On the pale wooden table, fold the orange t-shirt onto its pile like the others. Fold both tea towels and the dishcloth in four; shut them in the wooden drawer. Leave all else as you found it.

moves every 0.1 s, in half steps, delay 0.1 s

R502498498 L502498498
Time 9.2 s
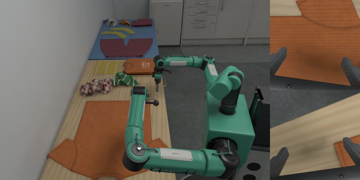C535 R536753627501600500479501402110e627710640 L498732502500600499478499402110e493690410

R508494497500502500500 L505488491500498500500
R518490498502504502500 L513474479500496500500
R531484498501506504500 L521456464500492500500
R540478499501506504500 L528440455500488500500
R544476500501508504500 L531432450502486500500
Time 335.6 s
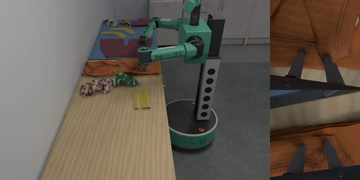C535 R513771773500600500600500498039e549704857 L512771718500600501600500497038e512688629

hold
R502500498
R502500498
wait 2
L502502498
R502502500500502500503
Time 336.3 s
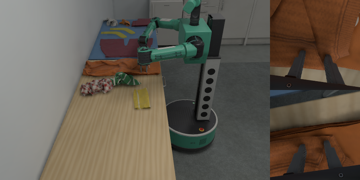C535 R513771773500600500600500498036e549704857 L512771718500600501600500497038e512688629

hold
R502502498500500500497
L500504498
hold
R502502500 L502502498
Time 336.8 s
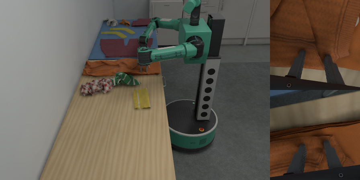C535 R513771772500600500600500497036e549704857 L512772718500600501600500497038e512688629

hold
hold
R502500500502500500503
hold
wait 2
R502502498500500500493 L502502498500500500494
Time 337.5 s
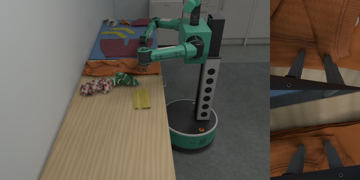C535 R513771773500600501600500497039e549704857 L512772718500600501600500497038e512688629

hold
hold
R502502500
R502502500500500500495 L501504496498500500494
hold
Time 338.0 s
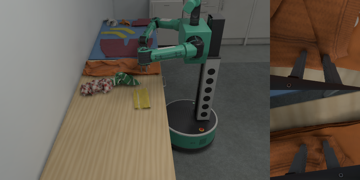C535 R513772773500600500600500498032e549704857 L512772718500600501600500497032e512688629

R502502498500500498494 L502502498500500500495
hold
R502502500500500500494 L502502498500500498494
hold
R504502501500500500495 L502502498500500500494
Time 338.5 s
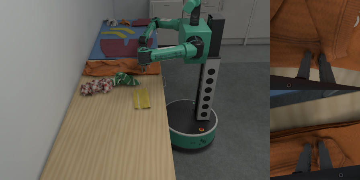C535 R513772773500600500600500498016e549705857 L512772718500600501600500497016e511688629

R502502498
R502502498500500500496 L502504496500500500496
hold
hold
R502502500 L502502498
